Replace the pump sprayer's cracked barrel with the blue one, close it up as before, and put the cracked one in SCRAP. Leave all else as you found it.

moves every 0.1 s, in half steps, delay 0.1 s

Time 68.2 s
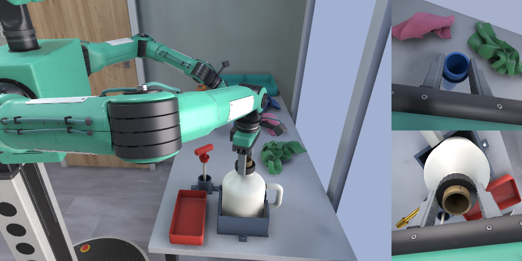C528 R533621414500600499476499403055e477547341 L546619540578562506508500400035e431567593

R498498498502378500500
R498496500500378500500
R498496500500378500500e500508500
R498496500502378500500
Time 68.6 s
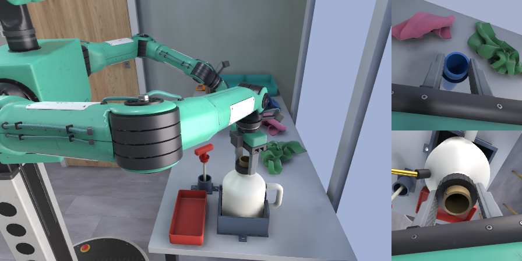C528 R532621414500600499561500421055e477550341 L546619540578562506508500400035e431567593

R498498498502378500500
R498496498502378498500
R498496498502378498500e502506502
R498496500500378500500
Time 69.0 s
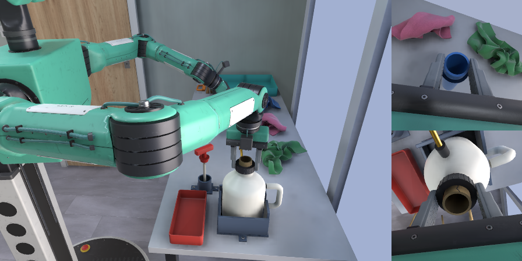C528 R532621414500600500599500487055e477552340 L546619540578562506507500400035e431567593

R498496500500378500500
R498496500502378500500
R498496498502378500500
R498496498502378500500
